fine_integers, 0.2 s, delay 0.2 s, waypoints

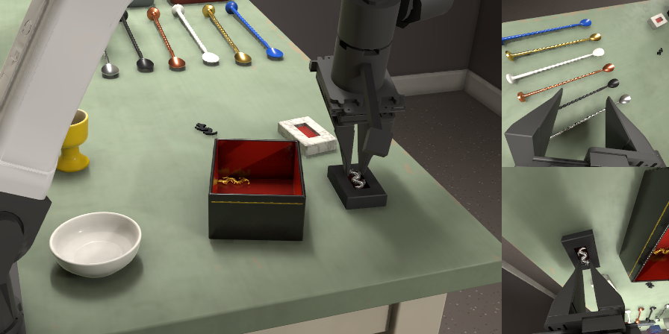R 467 -202 30, 7 24 -97, -98 21 -2, 14. L 329 345 105, 47 -41 -78, -59 -81 7, 75. Camera 112 -785 410, 32 81 -50, 94 -35 2
46654,-20235,3002,-18400,22728,2077,1447,32887,34530,10465,26136,-8201,8794,7500

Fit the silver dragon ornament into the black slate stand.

46655,-20235,3002,-18544,22731,2134,2002,32887,34527,10463,26135,-8202,8793,7500
